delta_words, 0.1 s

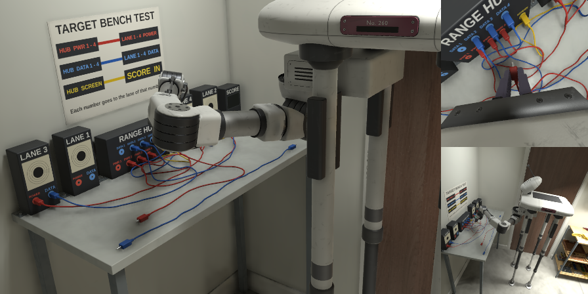R -202 489 1392, -21 90 39, 88 0 47, 15. Base. Camera 1450, -2 35 94, 100 7 0

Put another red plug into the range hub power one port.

R left 49 down 8 near 29 ccw 8 tipleft 1 close 15 B500500500
